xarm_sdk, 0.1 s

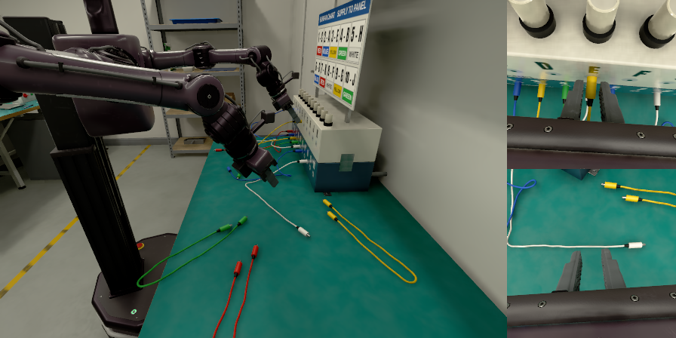R 402 -417 139, 54 18 -82, 31 -95 -1, 24. L 677 -54 170, 55 -19 -81, -33 -94 0, 20. Base. Camera 189 -916 449, 29 84 -46, 94 -34 -2
right.set_servo_cartesian([402.0, -417.4, 138.9, -179.6, -35.0, 17.8])
right.set_gripper_position(189)
left.set_servo_cartesian([676.7, -54.1, 170.0, -180.0, -35.4, -19.2])
left.set_gripper_position(154)
base.move(0.0, 0.0, 0.0)

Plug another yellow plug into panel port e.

right.set_servo_cartesian([401.4, -417.3, 139.3, -179.6, -35.0, 17.8])
left.set_servo_cartesian([675.3, -53.1, 170.9, -180.1, -35.2, -19.3])
left.set_gripper_position(189)
base.move(-0.3, 0.1, 0.0)
